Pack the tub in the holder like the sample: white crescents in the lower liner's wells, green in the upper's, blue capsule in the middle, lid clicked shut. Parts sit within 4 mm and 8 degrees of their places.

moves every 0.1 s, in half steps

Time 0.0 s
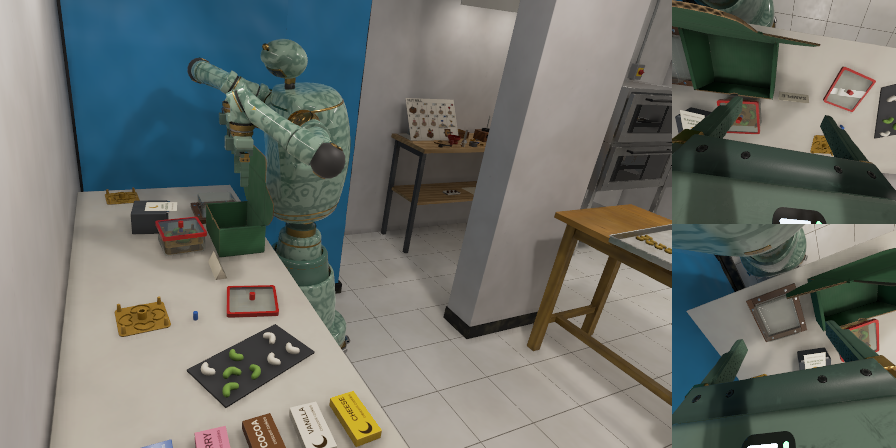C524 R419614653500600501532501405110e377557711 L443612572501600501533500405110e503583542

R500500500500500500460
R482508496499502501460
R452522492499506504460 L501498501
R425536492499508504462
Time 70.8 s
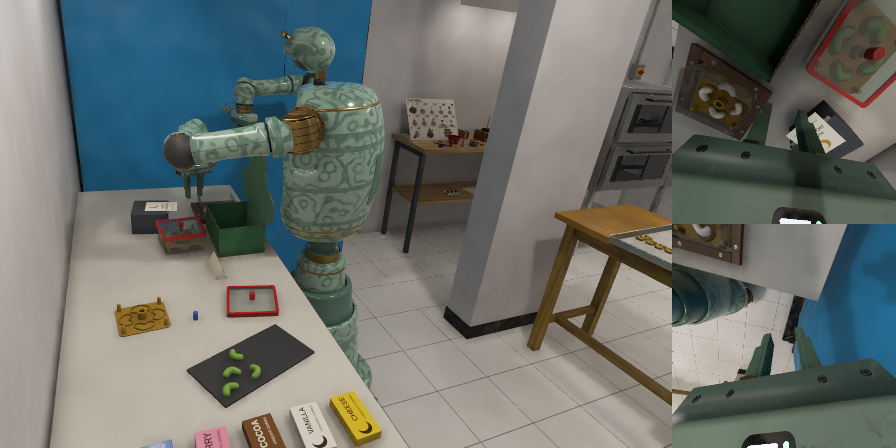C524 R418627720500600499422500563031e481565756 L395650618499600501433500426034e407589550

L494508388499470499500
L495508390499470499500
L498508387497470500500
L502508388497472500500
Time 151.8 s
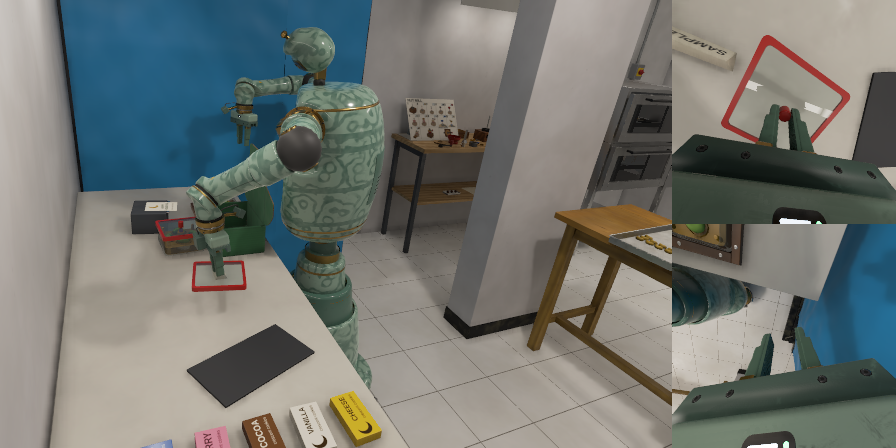C524 R418627720500600500422500563031e481565756 L437657515512599509555501417015e485563484

L397486537500496500500
L403486549499496501500
L412486563
L422486572501498501500
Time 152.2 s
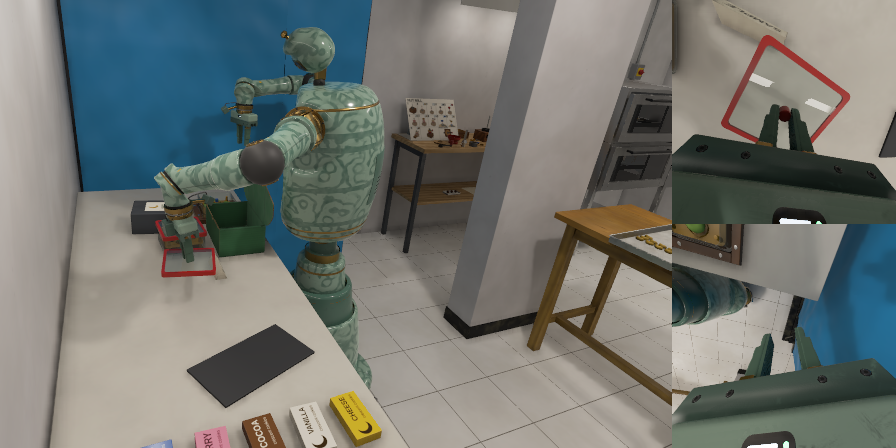C524 R418627720500600500422500563031e481565756 L416654526512599508557500418015e466573485

L429486582501496501500
L437486589
L451486597499496501500
L464486601500496500500e420522543
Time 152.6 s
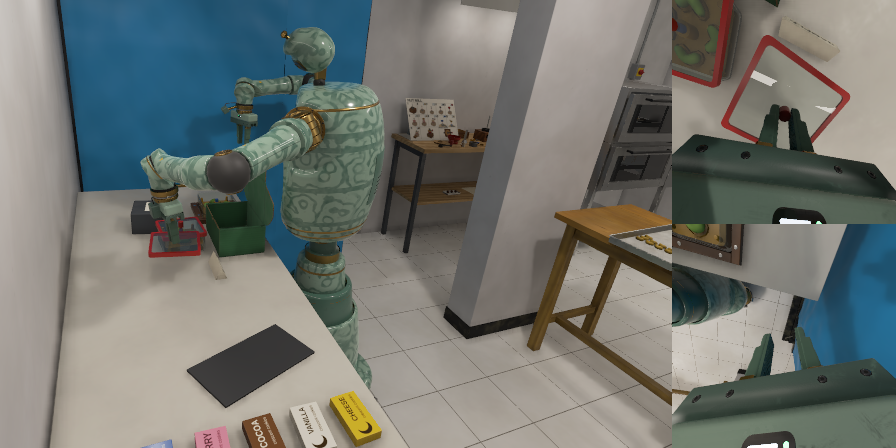C524 R418627720500600500422500563031e481565756 L402651545511599508559500419015e448581492

L471486605501496501500
L472486607501496501500
L481488609
L489488609500496500500
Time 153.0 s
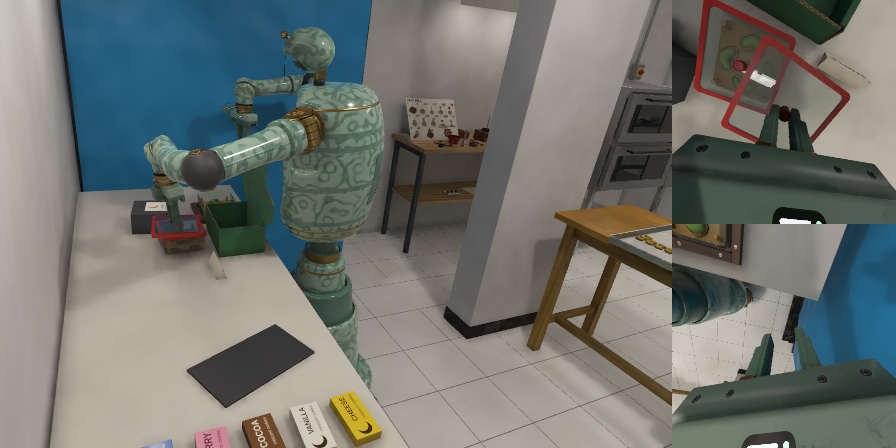C524 R418627720500600500422500563031e481565756 L397648568511599509561500421015e431585504

L494488610
L495488612501496501500
L501490609
L504488609501496501500
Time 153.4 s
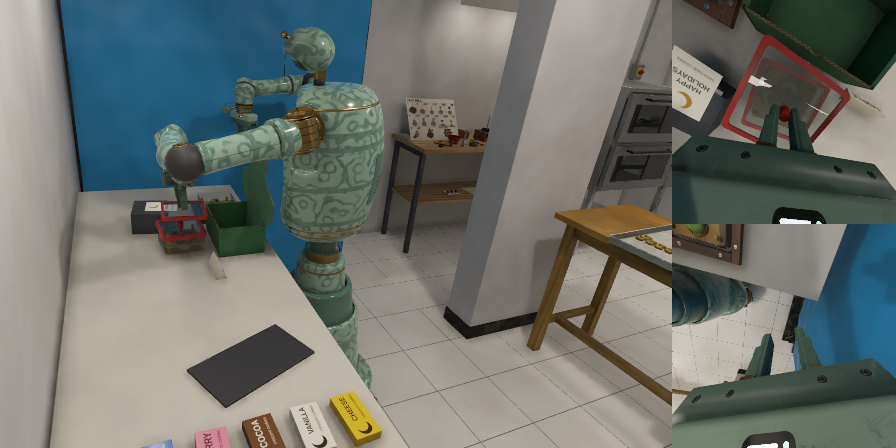C524 R418627720500600500422500563031e481565756 L396646592511599508563500423015e417586520

L506488609
L509488609501498499500
L512488609501496499500
L515488609501496501500e475500595
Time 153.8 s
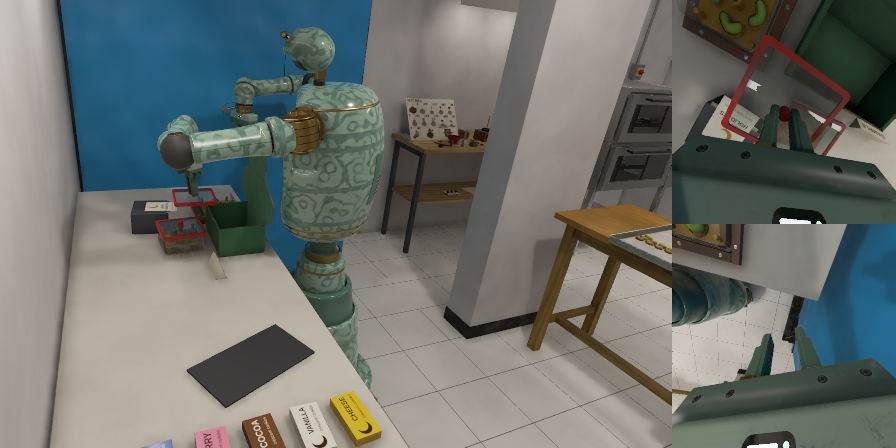C524 R418627720500600500422500563031e481565756 L398644616511599508566499424015e408585541

L518488609501496501500e482502597
L520488609
L522494607501498501500
L522502604501496501500
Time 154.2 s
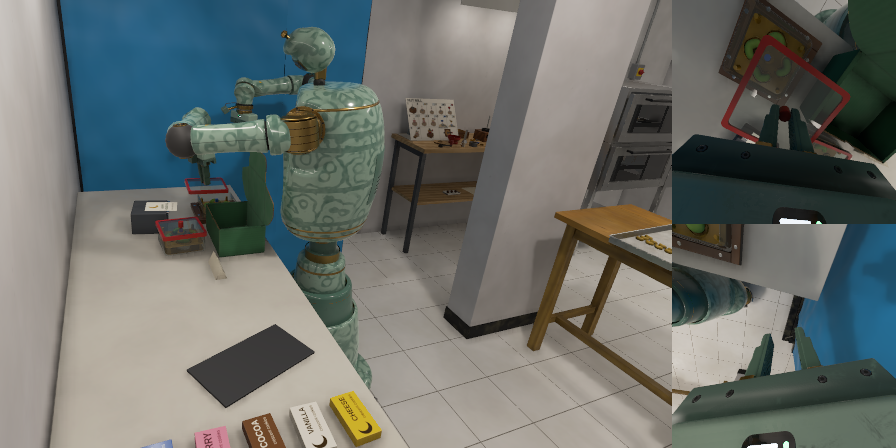C524 R418627720500600500422500563031e481565755 L401642636511599508567499426015e405585563

L522528590
L520552572501496499500
L512562542
L506556517
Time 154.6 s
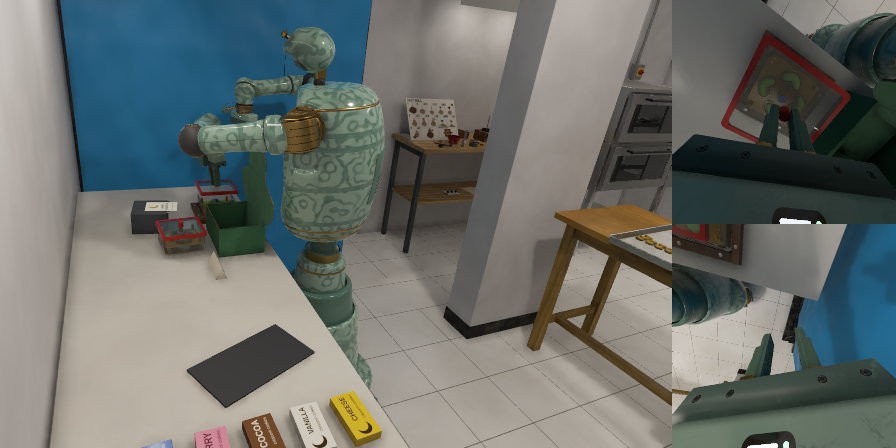C524 R418627720500600500422500563031e481565755 L406651655511599508569499428015e408590579

L503534503
hold
hold
hold
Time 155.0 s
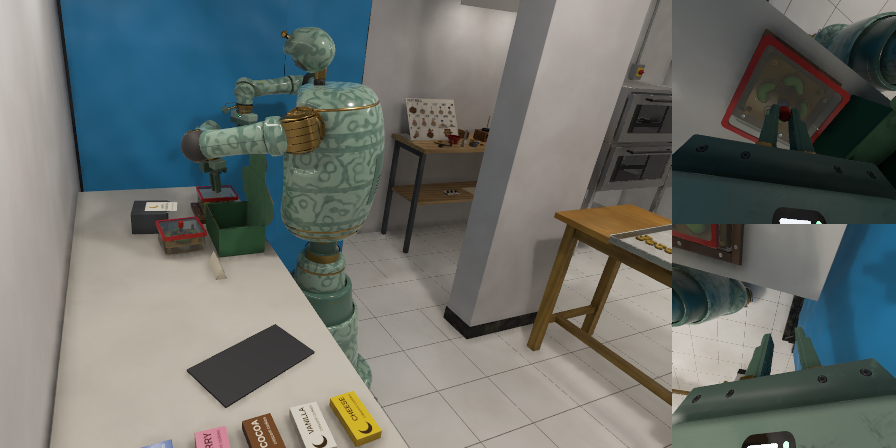C524 R418627720500600500422500563031e481565755 L406656656511599509569499428015e409593580

L499506499499498501500
L499510499
L501510499
L501508499
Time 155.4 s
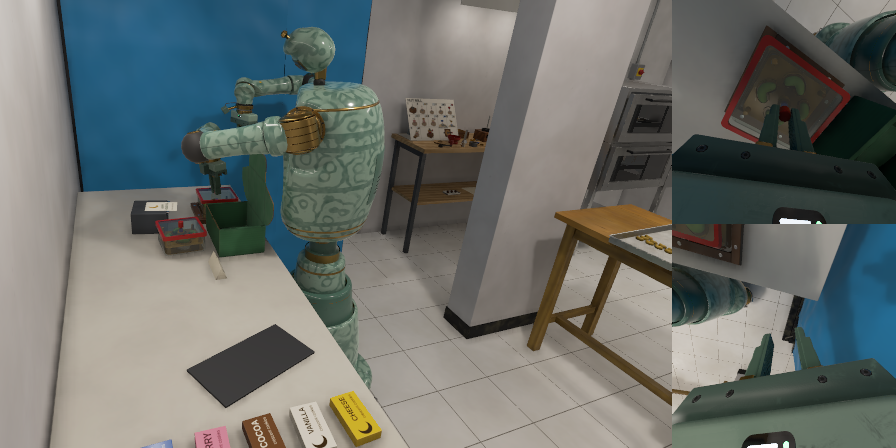C524 R418627720500600500422500563031e481565756 L406658656510599509570499428015e409594580

L501508499
L500506500
L500508500
L501510499
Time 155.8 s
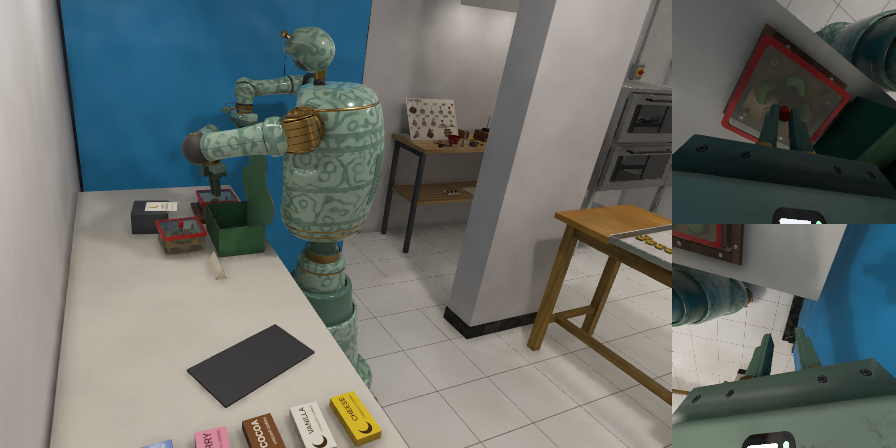C524 R418627720500600500422500563031e481565756 L406660656510599509570499428015e410595580

hold
hold
hold
L500506500
L500514500
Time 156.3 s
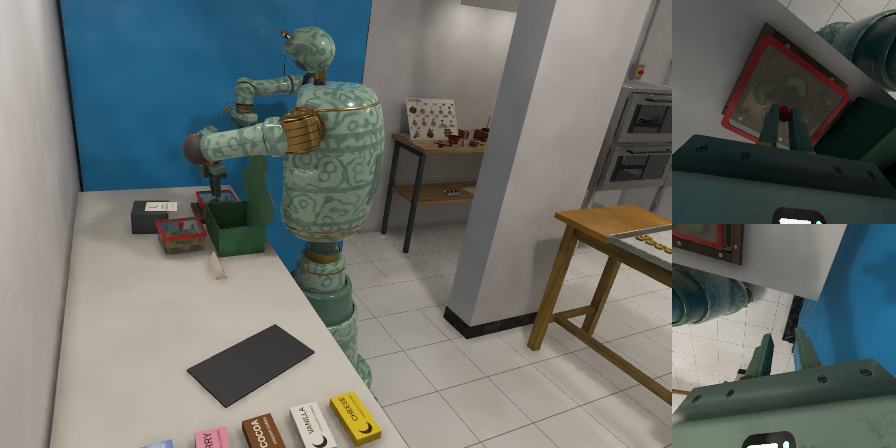C524 R418627720500600500422500563031e481565756 L406661656510599509570499428015e410596580

L501518499
L501524499
L501530499
L501532499
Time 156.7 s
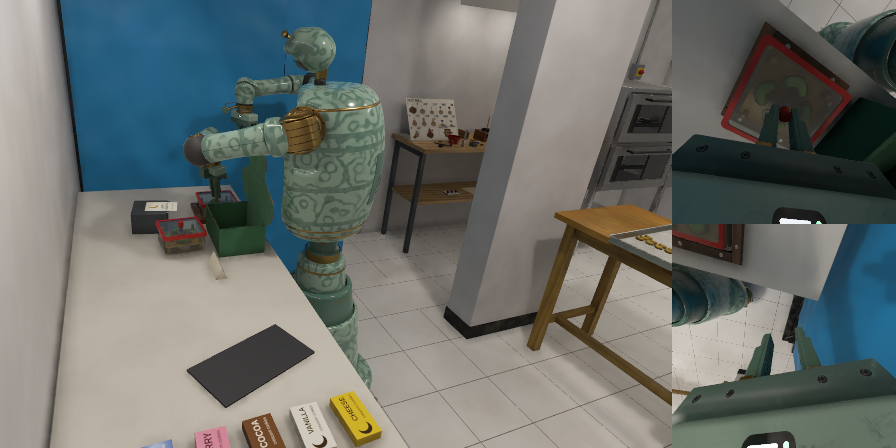C524 R419626720500600500422500563031e481565755 L406661656510599509570500428015e410596580

hold
L499502501500500500500
hold
L499502501
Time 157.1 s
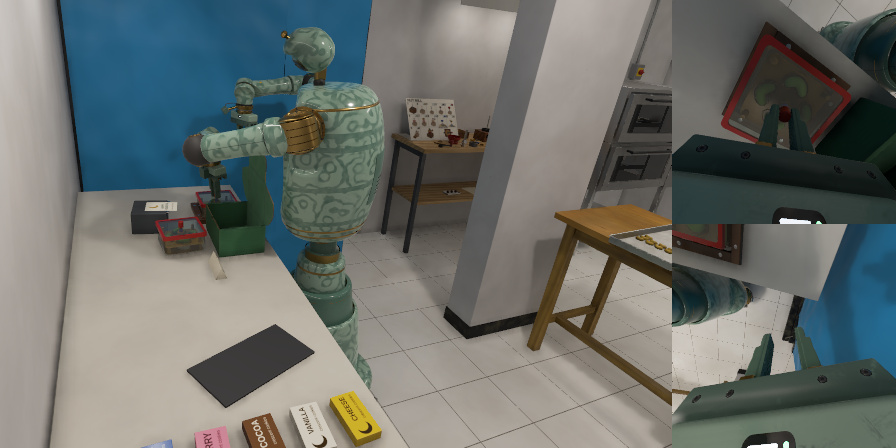C524 R418627720500600500422500563031e481565756 L406661656509599509570500428015e410596580

hold
hold
hold
L500500500
L499494499
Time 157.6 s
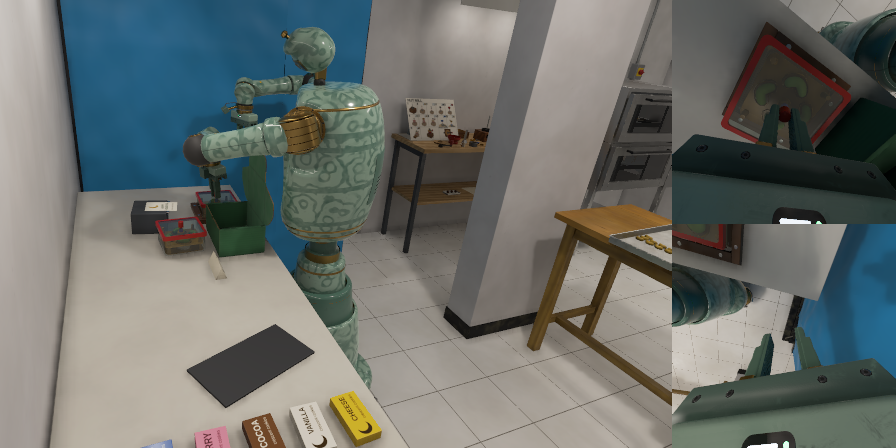C524 R418627720500600500422500563031e481565756 L406661656509599509570500428015e410596580

L499488499
hold
L500494500
hold
hold
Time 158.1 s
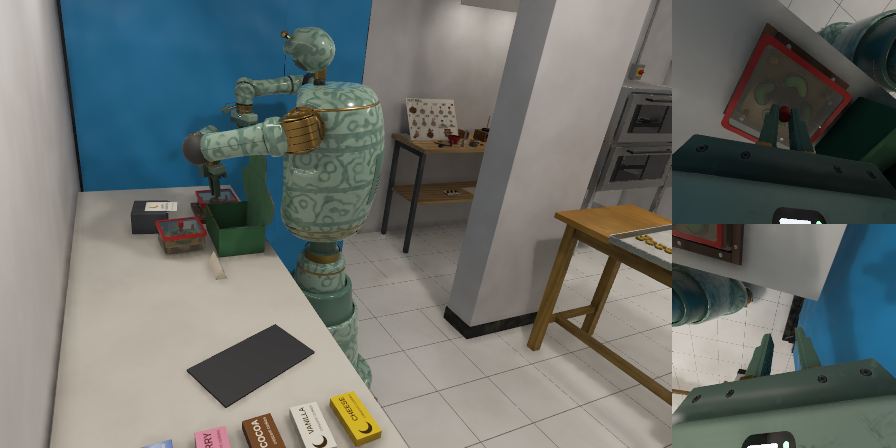C524 R418627720500600500422500563031e481565756 L405660656510599509570500428015e410595580

L500504500
L501510499
hold
L500502500500500500513
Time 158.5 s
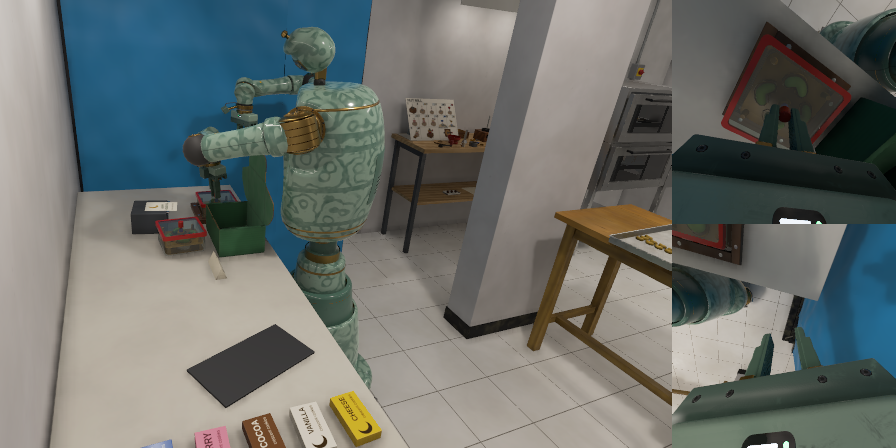C524 R418627720500600500422500563031e481565756 L405661656509599509570500428015e410596580

hold
hold
L501502499
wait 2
L501472499
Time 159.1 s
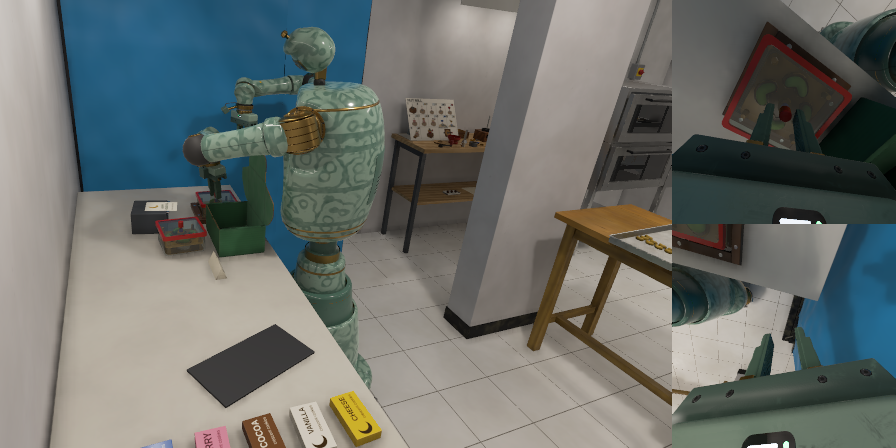C524 R418627720500600500422500563031e481565755 L405661656509599509570500428028e410596580

L500442500
L500422500
L503418500
L503428500
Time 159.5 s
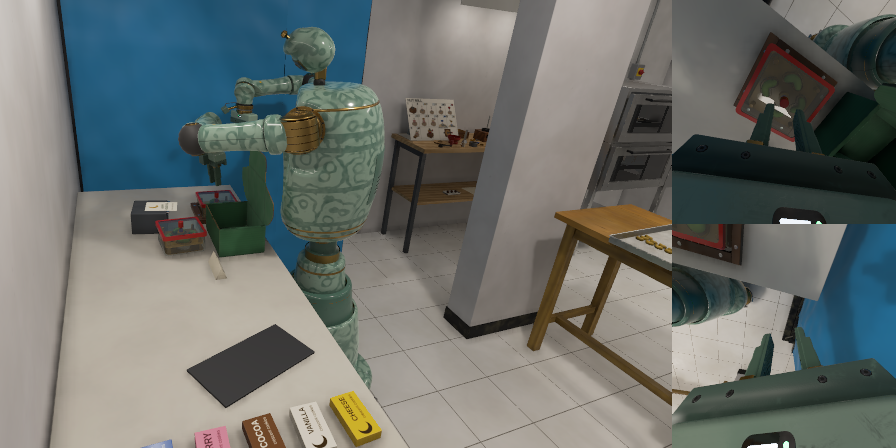C524 R418627720500600500422500563031e481565755 L405646656509599509570500428028e407587579

L500446500
L500470500
hold
hold
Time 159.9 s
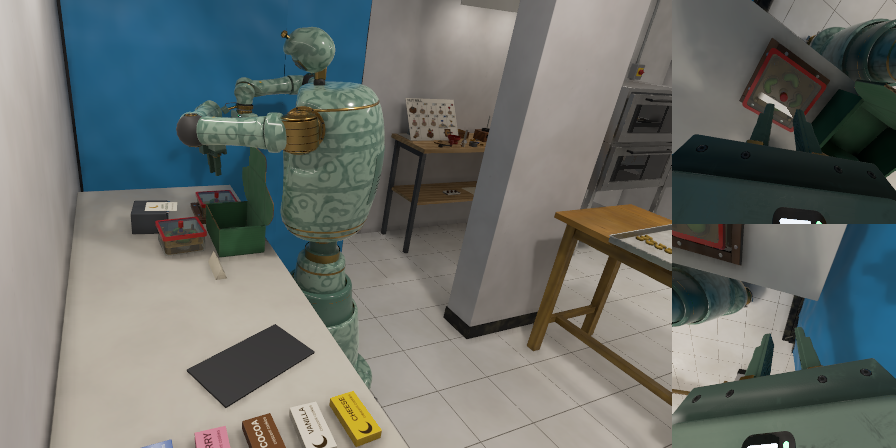C524 R418627720500600500422500563031e481565755 L405639656509599509570500428028e407582579

hold
hold
hold
hold
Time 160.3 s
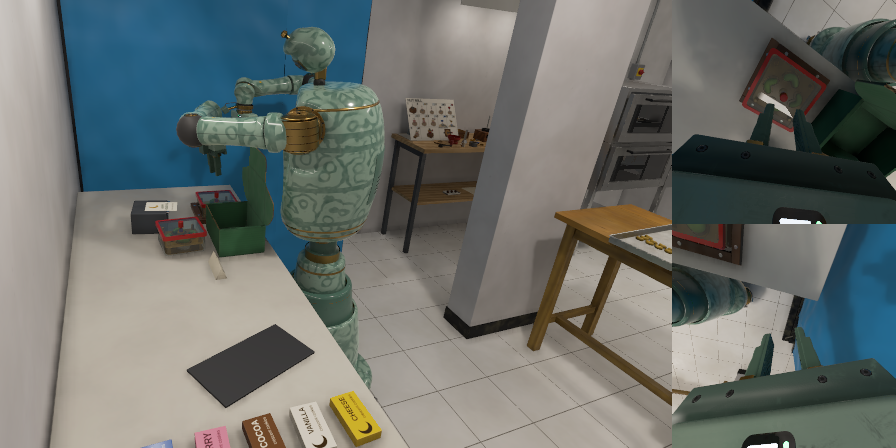C524 R418627720500600500422500563031e481565756 L405639656510599509570500428028e407582579

hold
hold
hold
hold
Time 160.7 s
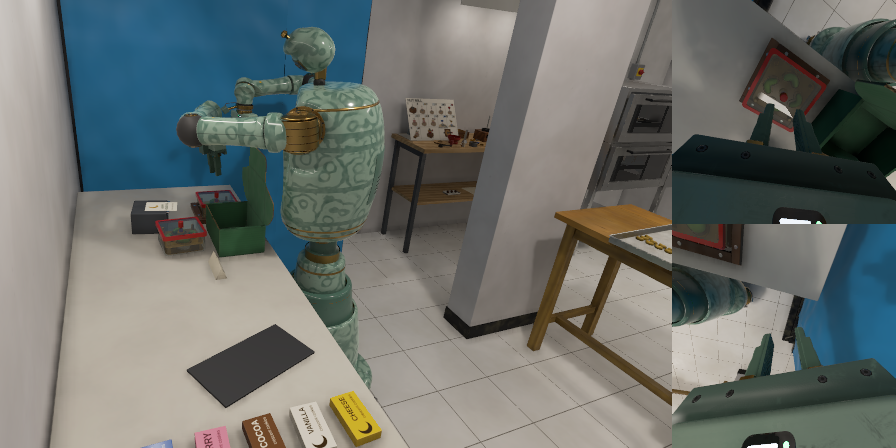C524 R418627720500600500422500563031e481565756 L405639656510599509570500428028e407582579

done
